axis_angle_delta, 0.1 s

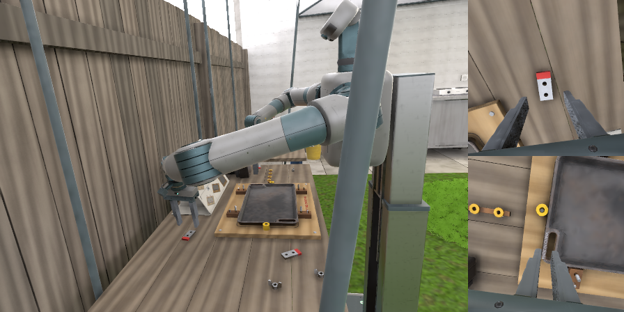R 424 -384 890, 0 0 -100, 0 100 0, 17. L 649 72 838, -3 -17 -99, 99 -16 0, 64. Base. Camera 253 1014 1372, 19 -94 -27, -98 -18 -8

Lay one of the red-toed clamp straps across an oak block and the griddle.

right position: 0.0 0.0 0.0
left position: 0.0 0.0 -0.1; gripper: 4.6
base: 0.0 0.0 0.0
